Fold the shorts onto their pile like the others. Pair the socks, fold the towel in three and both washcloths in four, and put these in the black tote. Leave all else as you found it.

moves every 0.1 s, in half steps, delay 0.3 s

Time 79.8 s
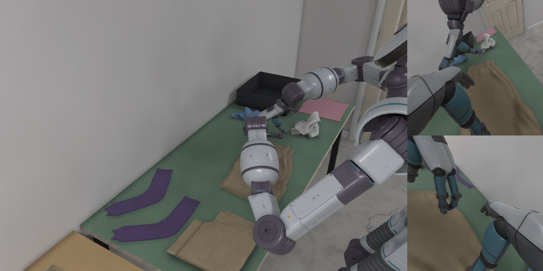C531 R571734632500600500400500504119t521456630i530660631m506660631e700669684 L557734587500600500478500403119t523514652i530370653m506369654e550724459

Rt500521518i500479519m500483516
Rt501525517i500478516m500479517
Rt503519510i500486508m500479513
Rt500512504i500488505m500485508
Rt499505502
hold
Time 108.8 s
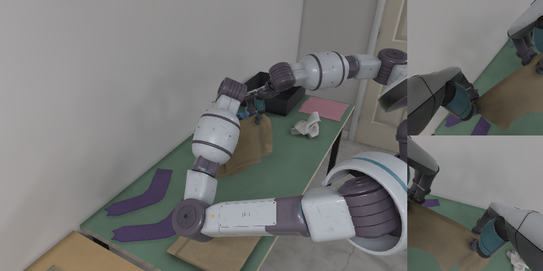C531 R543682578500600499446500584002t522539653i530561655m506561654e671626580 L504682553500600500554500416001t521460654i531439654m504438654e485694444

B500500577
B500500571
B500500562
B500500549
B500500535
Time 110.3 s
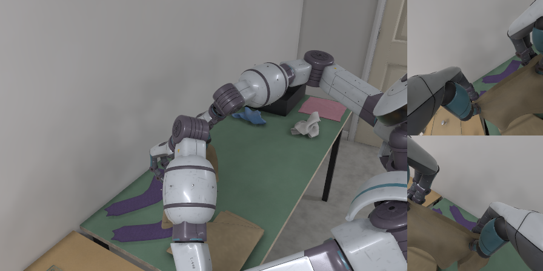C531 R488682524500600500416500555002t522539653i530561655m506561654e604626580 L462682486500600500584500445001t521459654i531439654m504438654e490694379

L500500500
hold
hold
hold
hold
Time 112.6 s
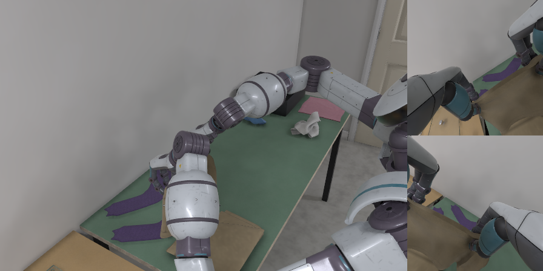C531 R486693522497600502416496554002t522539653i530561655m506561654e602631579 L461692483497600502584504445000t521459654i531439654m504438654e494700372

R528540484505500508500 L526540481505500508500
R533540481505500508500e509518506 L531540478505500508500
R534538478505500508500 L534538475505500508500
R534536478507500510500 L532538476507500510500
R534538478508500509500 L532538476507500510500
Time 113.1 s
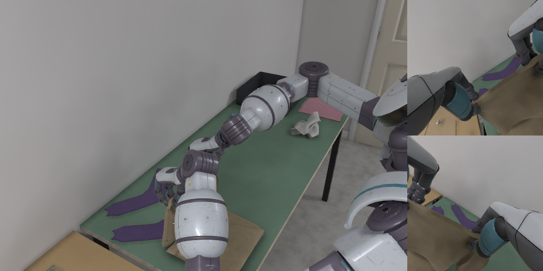C531 R490703519490599506417489554002t522539653i530561655m506561654e602637580 L464703480491599506583511446000t521459654i531439654m504438654e499707363

R533538481508500509500 L532538479508500512500e532516446
R532538479509500511500 L532538479508500512500
R533536481508500512500 L531538478508500512500
R534538478508498512500e499528498 L531538478508500512500
R533536481509500511500e496524498 L531536478508500512500
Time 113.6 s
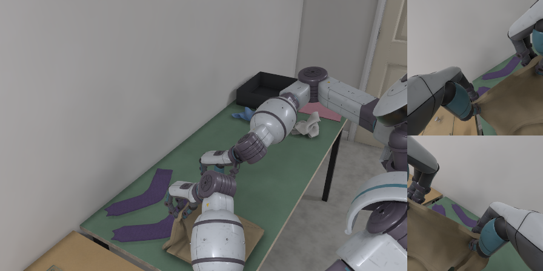C531 R498712514482598512418478554002t522539653i530561655m506561654e603643581 L472712475482598512582522447000t521459654i531439654m504438654e507712351

R532536479509500511500e491528494 L534536478508500512500
R532538479509500511500e491532494 L532536476508500512500
R532538479509500511500e491534494 L532536476508500512500
R534536478509500511500e490536492 L531536478508500512500
R533536481508500512500e492536491 L532536479508500512500
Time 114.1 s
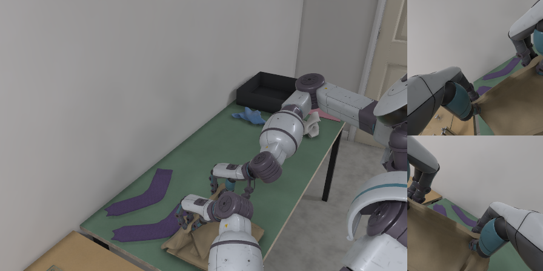C531 R505721509472594518421466552002t522539653i530561655m506561654e603651581 L480721470472594519579533449000t521459654i531439654m504438654e516716338

R532538479508500512500 L532538479508500512500
R528534481508500509500 L530532480508500512500
R527532483507500507500 L527530480505500511500
R522522486507500507500 L521524484505500508500
R518518491 L517518489504500507500
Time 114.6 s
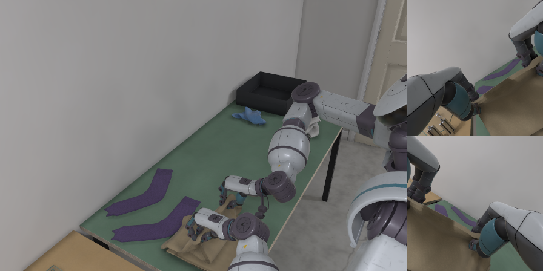C531 R513730504462589524425455549002t522539653i530561655m506562654e601660579 L487730465463590525575544451000t521459654i531439654m504438654e526719327

R508508497502500503500e495504496
hold
Rm501489494
L499502498
R500500500
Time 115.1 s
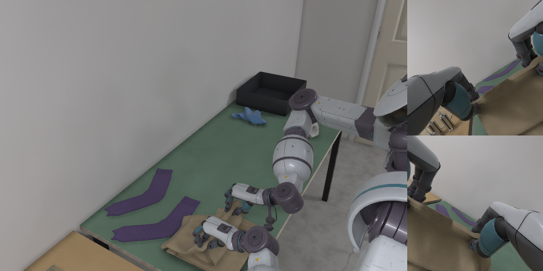C531 R517734502458587527428450548002t522539653i530561655m506562654e599666577 L492734463458586528572550453000t521459654i531439654m504438654e534721320

R502502499 L501502497
R507506496503500501500 L504506495501500502500
R512514492505500504500 L509512492503500505500
R518520488504500507500 L517520486504500507500e524500477
R525526484505500508500 L524524482505500508500e531500475
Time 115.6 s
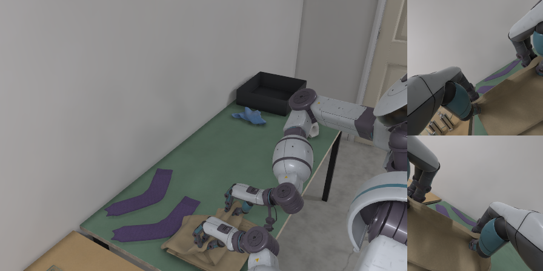C531 R517734502458587527428450548002t522539653i530561655m506562654e599666577 L492735462458586528572550453000t521459654i531439654m504438654e534721320

R531530482508500512500 L528530481507500510500e540504469
R534534478509500511500e501558483 L532532479508500512500e549508468
R534534478509500511500e516576485 L532534476508498512500e550506467
R534534478509500511500e526584485 L532532476509498513500e551506469
R536532479509500513500e528584484 L535532477509500513500
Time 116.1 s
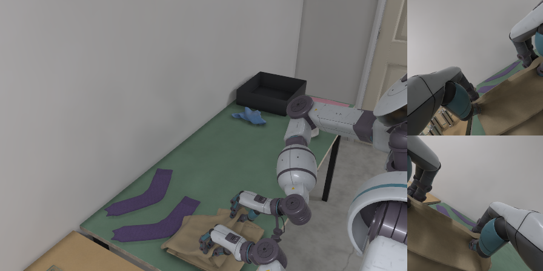C531 R523740498452582531432443545002t522539653i530561655m506562654e597672574 L497740459453582532569557455000t521459654i531439654m504438654e540722315

R536532479509500513500e531582482 L535532477509500513500
R535528480510500512500e534576483 L532528476508500512500
R530526483509500511500e534566483 L528524481508500512500
R523522485507500507500t504537485e529554486 L521520484504500509500
R516514492504500507500e522536490 L514514488503500508500
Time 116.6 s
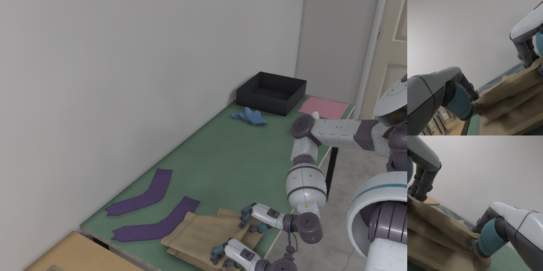C531 R531747493444574536438433541002t522539653i530562655m506562654e602692570 L505747454444574537562567460000t521459654i531439654m504438654e553723307

R508508497e512518497
Re504506499 L501504497
hold
hold
R504502499503500501500e509508499 L502502496500498500500
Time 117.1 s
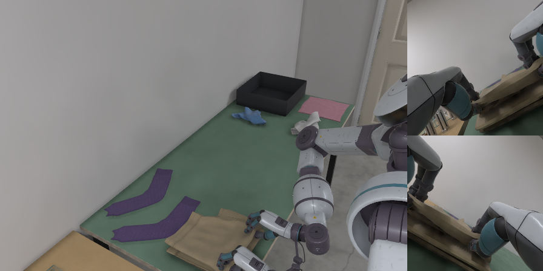C531 R535750490440570539442428539002t522539653i530561655m506562654e608704567 L510750451440569540558572462000t521459654i531439655m504438654e560723303

R509502496e517518496 L507502493501498502500
R513504494501500502500e523524495 L511502491
R510502493502500503500e523524495 L511502491502500503500
R511504495e523524495 L508502490
R511504495503500501500e521522496 L508504490501500504500
Re515516497
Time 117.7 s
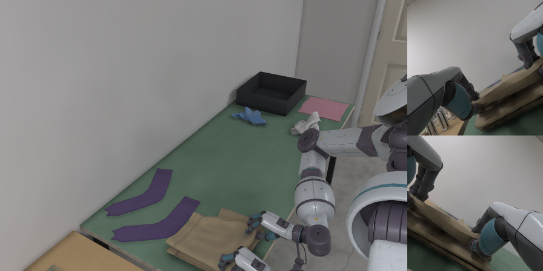C531 R537750489439569540443427538002t522539653i530561655m506562654e611707566 L511751450439569540557573463000t521459654i531439655m504438654e562723303

R503500501501500502500 L501502497500498500500
hold
hold
R499502503502500499500t503536486m500489494 Lt505461484i497524489
Rt502526491i499487493m500498496 Lt504472489i498512494m502502497
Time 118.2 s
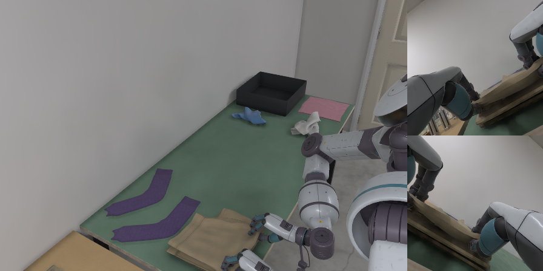C531 R538751488438567540444426537002t522539653i530561655m506562654e615711565 L513751449438567541556574463000t521459654i531439655m504438654e563722301

Rt500506498i499508500m500513500 Lt502494497i499492500m501487500
Rt500492500i499516500m501521501 Lt501509499i499479501m501484500
Rt499488501i498521501m501516500 Lt500514500i500478500m501479500
Rt499486501i499522499m500515500 Lt499517501i500479498m501484501
Ri500514499m500507500 Lt499508501i500489499m500491501
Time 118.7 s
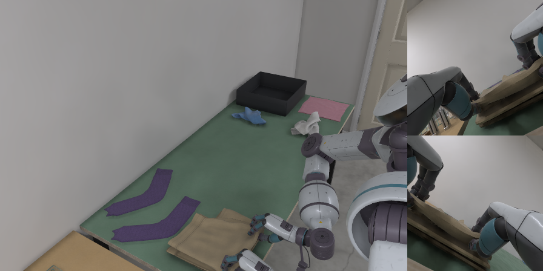C531 R539751488438567541444425537004t522541653i531565655m505566654e615711565 L513751449438567541556574464002t521457653i530435655m505434654e563722301

Ri500504499 Lt500502501i500498500m500498501
Ri500498500
Rt500495501 Lt500499500i500503500m500501500
hold
Rt500495501
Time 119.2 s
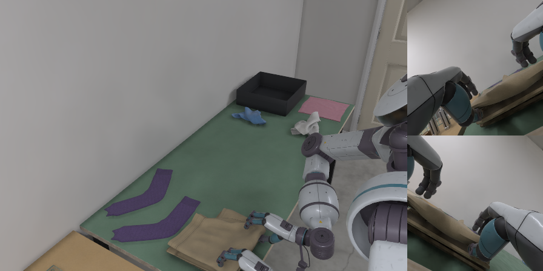C531 R539751488438567541444426537037t522531653i529589654m506587654e615711565 L513751448438567541556574464039t521471653i530411654m506413655e563722301

hold
Rt499495501
hold
Rt499494501
R500502500 L502500499
R505502497e511508498 L507500496
R512502492e523520495 L512500492
R522504486e535532491 L518500488
R527502483e545540488 L525500484
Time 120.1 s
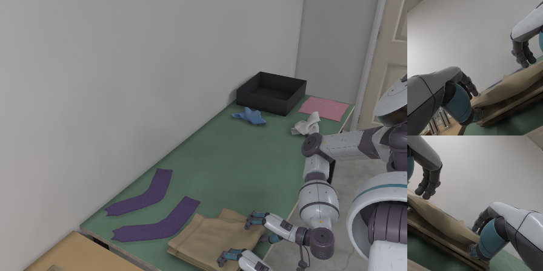C531 R539751488438567541444426537037t521530653i529587654m506587654e615711565 L513751448438567541556574464036t521470653i530414654m506413655e563722301

R528500481e551544486 L528498481
R530498483t501502500e551542486 L527496480
R530498483500500500500t501504499e543534486 L526496481
R526494485499500498500t501505499e538526489 L521492481
R524486489498500497500e541524490 L520488482498500497500
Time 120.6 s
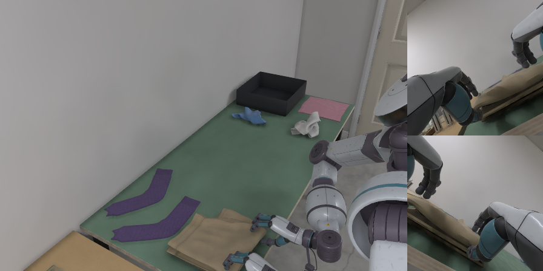C531 R544750484438567541444426537042t520525654i529587654m506587655e624719563 L518751445438567541556574464036t521470653i530414654m506413655e566720298

R523482492497500495500t500501500e547526491 L517484482496500493500
R520476494497500495500e551526491 L512478485496500493500
R515476497497500495500e547522491 L505484490
R510484501e530512495
Re512504500
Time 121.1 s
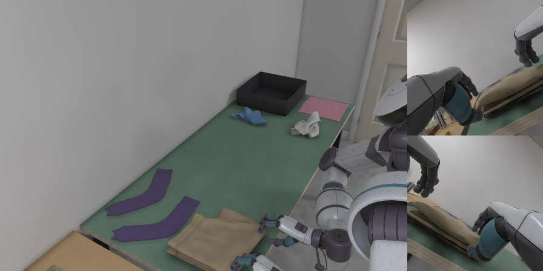C531 R551747481440570540442428538037t521530653i529587654m506587655e634726559 L524748440440569540558572462036t521470653i530414654m506413655e566715294

hold
hold
hold
hold
hold
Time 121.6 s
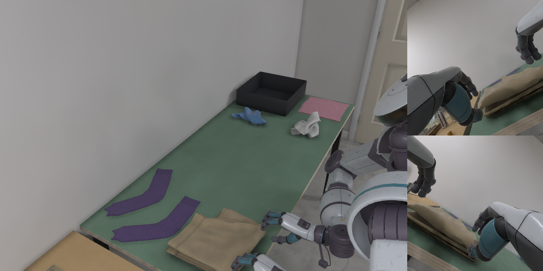C531 R552745481441571539440430539037t521529653i529587654m506587655e641729558 L524746439441570539559571462036t521470653i530414654m506413655e565713293

hold
L501500502
hold
R503500501
hold
Rt500499500i500501500m500501500 Lt500501500i500499500
R498496501498498497500t500496500i500504500m500504500 Lt500504500i500496500m500496500
R494492502497496495500e512498504
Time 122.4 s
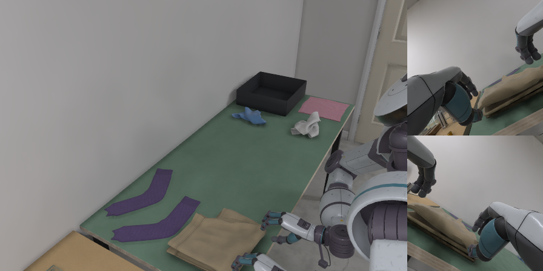C531 R553745481441571539441430539037t521529653i529587654m506587655e641729558 L524746439440570539559571462036t521470653i530414654m506413655e565713293

R493490504497496495500e515500505
hold
R500498500
hold
hold
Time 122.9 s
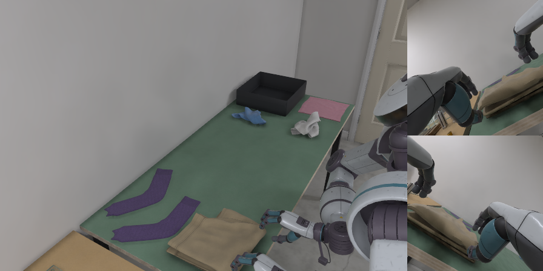C531 R552744482443573537438432539044t521526653i529590654m506590655e642729559 L524746439440570539559571462043t521474653i530410654m506410655e565713293

R495498503498498494500e508498502 L498502501
R490494507496496491500e513496506 L498502501497502499500
R492494505e510496505 L498500501
R497498502499498498500e505498504
hold
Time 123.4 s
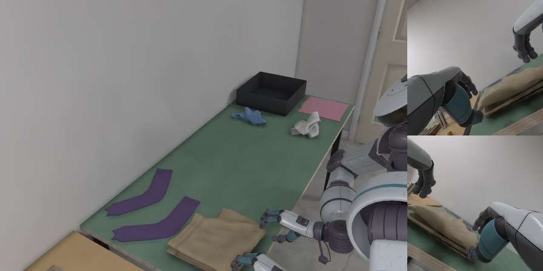C531 R552743482443574536437433539045t521526653i529590654m506591655e643729559 L524746439440570539559571462044t521474653i530410654m506409655e565713293

hold
R500496500502500503500e508506495 L498494501504500502500
R498494501502502506500e515514490 L496488501507500507500
R495490503504502509500e517518486 L492484503509498513500
R492486505506504513500e517516486 L486478504511498517500
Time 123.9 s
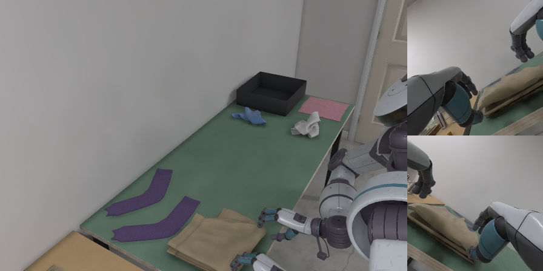C531 R551743483445576534434435538045t521526653i529591654m506591655e644729560 L524746439441571539559571461044t521474653i530410654m506409655e565712293

R485482510507504514500e522516483 L480474510511500517500
R477480515506502513500e525514486 L472470516512502514500
R466480525502498503500e512498504 L463470524503504505500
R456476531498494497500e495476525 L456468531497508495500
R449474536496490493500e486460538 L450468537492510491500
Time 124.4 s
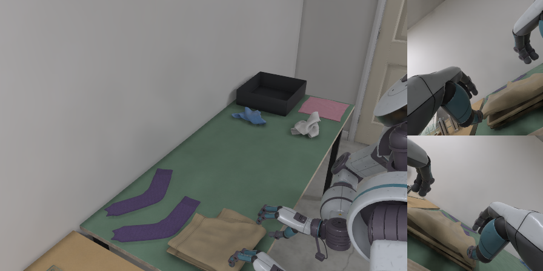C531 R549739484440570538441429538045t521526653i529591654m506591655e648732556 L521741441434561544551579467044t521474653i530410654m506409655e566714293

R449484536493488490500e488458541 L453480538488510486500
R451492534491486487500e490454543 L456488538486512483500
R453494533492486484500e488450544 L460492538484514479500
R455498529491486482500e488448541 L460496538480516477500
R458498527490484480500e489450538 L465498537477516476500
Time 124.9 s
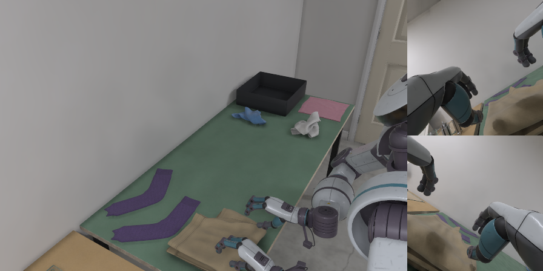C531 R538734491440572534437431535045t521526653i529591654m506591655e648727561 L510735449438564546551577461044t521474653i530410654m506409655e555713298

R465500523490484480500e492452536 L472498535477516476500
R472502516489484479500 L484500530480516477500
R484500508489484476500 L495498522479516478500
R496502501490484473500 L505502516477516479500
R501502494491484472500 L514504515475516480500
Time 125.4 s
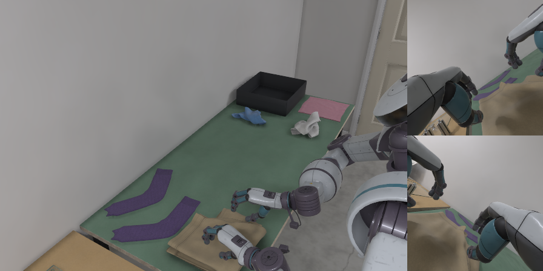C531 R527735497448583522423444531045t521526653i529591654m506591655e645716571 L502735458458581540558558443044t521474653i530410654m506409655e535707305

R503506491490484471500e478460521 L519508514475516480500
R505508490490486471500e474460519 L520510513475516480500
R508510490492486469500 L521512510477516479500
R507514488492486469500 L522514507477514479500
R507518488491488472500 L519520504479512483500
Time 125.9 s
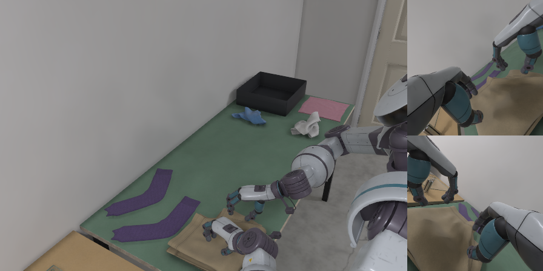C531 R526736496466594510409465522045t521526653i529591654m506591655e641706576 L504736462477594527558535426044t521474653i530410654m506409655e522701312

R508530490493494478500 L516532502481506486500
R508542490495498482500 L514542500483502489500
R509552492497500485500 L513550498487500492500e496516519
R507552493498500487500e493510493 L512550500488500493500
R507544493498500489500 L508544497491500494500
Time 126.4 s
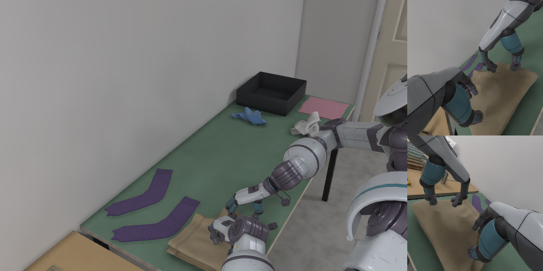C531 R529741494489599502402489514045t521526653i529591654m506591655e635700578 L509741463494599510553512416044t521474653i530410654m506409655e515700321

R504532495498500494500 L506532498493500497500
R503520498 L503520498496500498500
hold
Lt500501500
R500508500501500497500i501499500m500499500
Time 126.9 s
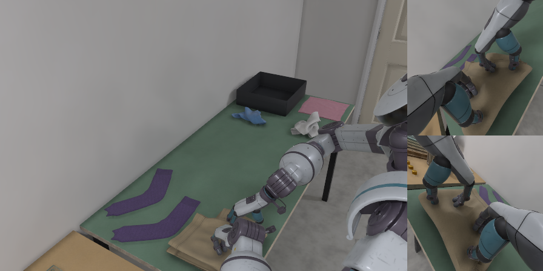C531 R531752492499600500401499514044t521526653i529590654m506591654e634703576 L512752462500600501553501415043t521474653i530410654m506410655e515704324

Lt500502500i500500501
Ri501499501
hold
R501502502t500498501 L497496499
R498478504 L491472501
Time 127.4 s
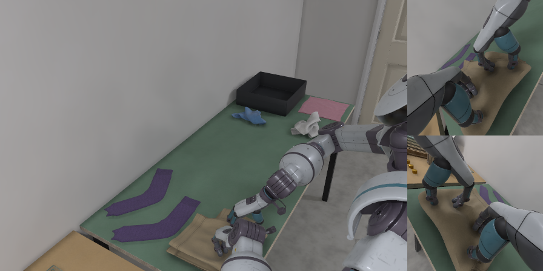C531 R531752492499600500401499514044t521526653i530591654m506591654e633703576 L513753462500600500553500415043t521474653i530410654m506410654e515705325

R492452510i500499500 L485448503i501499500
R487434516500498500500e485462517 L480432506500502500500
R485434521500496500500t500501499e489456519 L477436508500504500500i500500499
R478438529500494500500e493454522 L468440514500506500500t500499500
R472444535499492498500 L460446516500508500500
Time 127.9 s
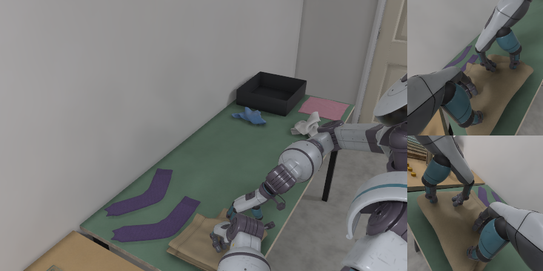C531 R530746493500600500401500514045t521524654i530590655m506590654e633702577 L511747462500600500553500415045t521475653i530410655m506410655e514703325

R466452543499490498500 L453452523500510500500
R466458543498490501500 L454458525500510500500
R476474530 L470474517
hold
R500498500500498500500 L500498500
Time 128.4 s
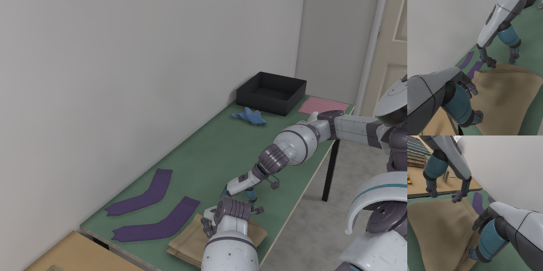C531 R524732501500600500400500508044t522526653i530590655m506590654e631691582 L501732467500600500547500412044t521474653i530410654m506410655e508697329

R502500499
hold
hold
L500502500500502500500
hold
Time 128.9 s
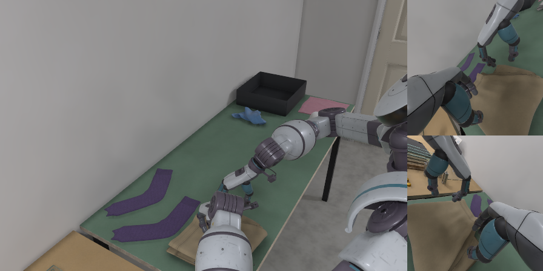C531 R522730504499600500400499505044t522526653i530590655m506590654e631688583 L499730468500600500546500411044t521474653i530410654m506410655e506696331

hold
L500500500
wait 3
B505500500
B519499500
B535499500
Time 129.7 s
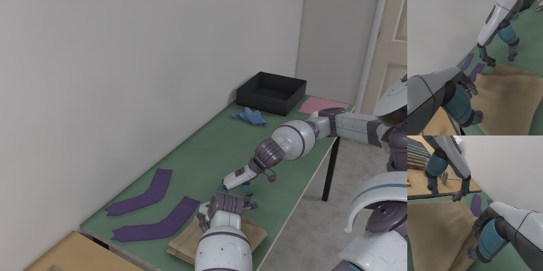C531 R522730504499600500400499505044t522526653i530590655m506590654e631688583 L499730468500600500545500411044t521474653i530410654m506410655e506696331

B547498500
B548498500
B540498500
B522499500
hold
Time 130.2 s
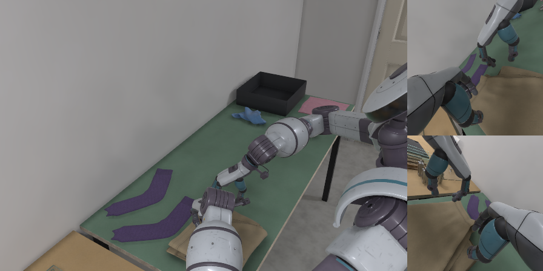C531 R513730510499600500400499505044t522526653i530590655m506590654e622688590 L490730474499600501545501411044t521474653i530410654m506410655e497696338

hold
R508494495
hold
hold
hold
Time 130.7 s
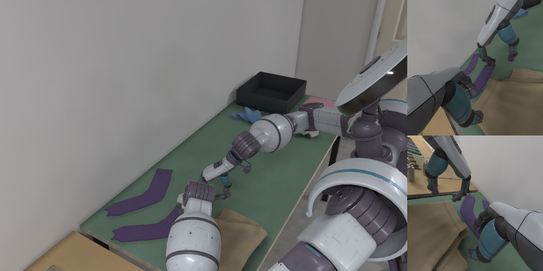C531 R504730516500600500400500505044t522526653i530590655m506590654e613688596 L481730481500600500545500411044t521474653i530410654m506410655e488696344

hold
hold
hold
hold
R487502513 L486502512t500499500i500501500m500501500
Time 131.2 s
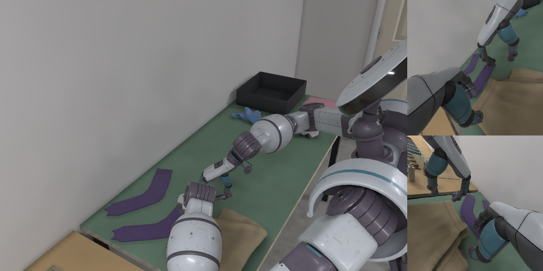C531 R504731517500600500400500505044t522526653i530590655m506590654e614688596 L481730481500600500545500411044t521474653i530410654m506410655e488696344

R477500527500502500500t500501500m500499500 L474500522t500497500
R464500543 L459500536t500499500i500500501
R455500556500502500500 L449500546t500498500i500501500m500501500
R446502567500504500500e493486504 L438502555t500501500
R442502572e491484504 L431502559i500501500
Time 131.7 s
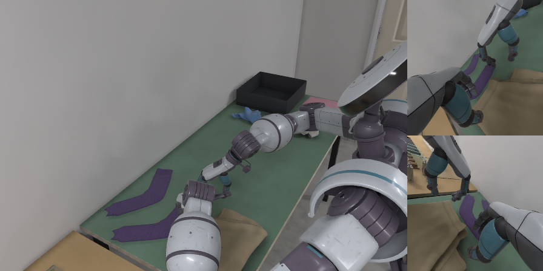C531 R502730519500600500400500505044t522526653i530590655m506590654e614688596 L479730483500600500545500411043t521473653i530411654m506410655e487697346

R438504574500504500500e488488500 L431504562
R438502574498504501500e486492500 L432504561501498502500
R441504574499504503500e484494498 L432504561
R444508572501504502500e482496498 L433508558
R444506572501504502500e478494495 L432504561
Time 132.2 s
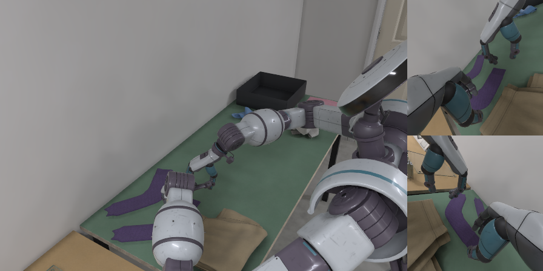C531 R489731535500600500400500508043t522526653i530590655m506589654e611685597 L464731496501600500545499411042t521473653i530411655m506411655e482700361

R444508572501504502500e475494495 L434508560
R444510572501504502500e474496493 L436510559
R444510572501504502500e473496491 L436508559501498502500
R446510571501504502500 L436508559
R448514570501504502500 L437512558
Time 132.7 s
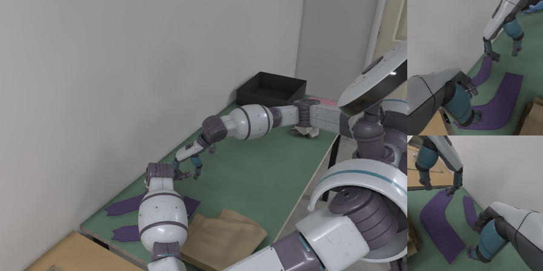C531 R474733553500600500401500511043t522526653i530590655m506589654e606683596 L447733511501600500546499411042t521473653i530411655m506411655e478702378

R448518567 L440520558
R448524570501504502500 L440524558
R449532569 L440532558
R452540569e465506482 L442538557502500503500e500496567
R451546568501502504500e461506480 L442546557e503496567
